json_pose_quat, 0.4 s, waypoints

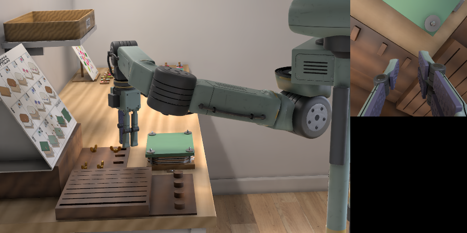R 717 36 90, 2 3 -100, -87 49 -1, 29. Base. Camera -134 1379 587, 44 -86 -27, -89 -45 -3
{"arm": {"position": [0.717, 0.036, 0.090], "rotation": [0.017, -0.505, 0.863, 0.005], "gripper": 0.029}, "base": [0.000, 0.000, 0.000]}

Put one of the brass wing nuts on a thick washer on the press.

{"arm": {"position": [0.777, 0.064, 0.074], "rotation": [0.004, -0.705, 0.709, 0.000]}, "base": [0.000, -0.001, 0.000]}
